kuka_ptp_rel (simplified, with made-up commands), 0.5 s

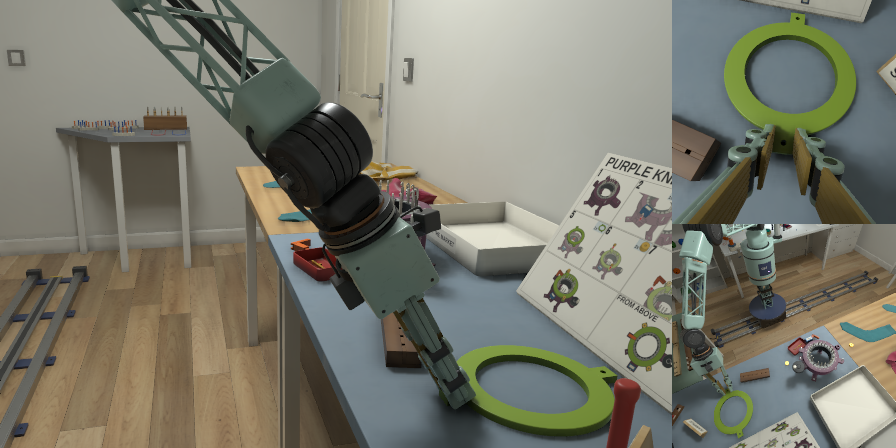R joints 37 72 59 38 30 -67, 1016 -616 789, 51 0 -86, 0 -100 0, 26. Torso joints 160. Camera 707 -1201 1177, 25 93 -28, 97 -25 2

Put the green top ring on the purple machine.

PTP_REL {A1 0.00, A2 -0.84, A3 0.44, A4 -0.42, A5 0.31, A6 0.49}
GRIP(13.9)
